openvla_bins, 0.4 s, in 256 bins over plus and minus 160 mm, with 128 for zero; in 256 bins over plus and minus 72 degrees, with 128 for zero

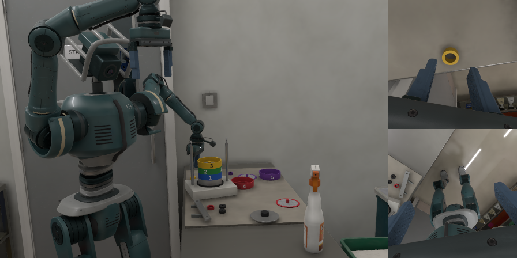R -114 -153 1013, 4 98 18, -65 16 -75, 110. L 2 191 1856, -8 97 23, -41 18 -90, 43. Base. Camera 601, -3 -98 -18

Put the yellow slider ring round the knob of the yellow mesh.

128 128 128 128 128 128 255 124 134 133 129 129 129 100 128 128 128
